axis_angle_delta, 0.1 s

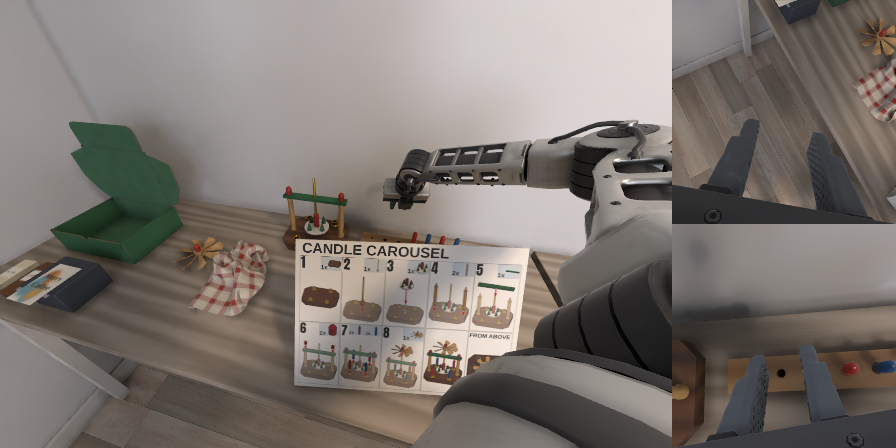R 493 -558 168, 42 -37 -83, -67 -75 0, 26. L 380 279 432, 56 0 -83, 0 -100 0, 40. Base. Head -36 37. Camera 110 -51 560, 64 -47 -61, -59 -81 0

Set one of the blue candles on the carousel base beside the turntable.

right position: -3.6 -3.2 -1.5; rotation: -0.17 -0.12 0.98 5.2
left position: 0.0 0.0 0.0
base: 0.0 0.0 0.0
head: 0.1 0.0
